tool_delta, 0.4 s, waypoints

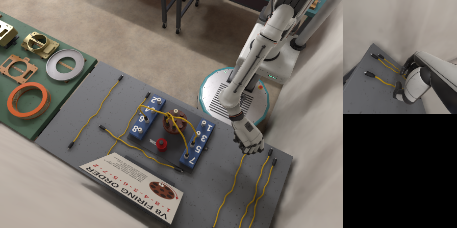R 357 1020 221, 1 92 -39, 71 -28 -65, 13, tips 24 43 155, 25 91 156, 9 62 105, -14 57 94, -30 55 85. Base. Camera 1129, -1 93 37, 100 1 0

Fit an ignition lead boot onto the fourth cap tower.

R532517510508550490499t500500500i500500500m500500500r500500499l500500500 B500500500
